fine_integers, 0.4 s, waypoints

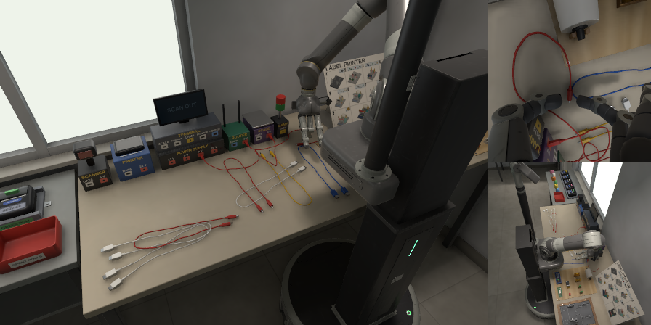R 434 21 53, -13 4 -99, -94 30 14, 23, tips 0 -24 158, 30 125 157, 0 22 160, -30 122 159. Base. Camera -501 703 816, 72 -30 -63, -40 -91 -2
43428,2140,5300,18091,-24637,-1740,2276,0,-2443,15777,3035,12461,15690,0,2163,16006,-3034,12239,15911,0,0,0

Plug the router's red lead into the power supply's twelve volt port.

43028,4797,1980,18268,-24495,-1757,1692,0,-2194,15729,3034,12181,15886,0,1884,15879,-3034,12190,15905,11,0,-1
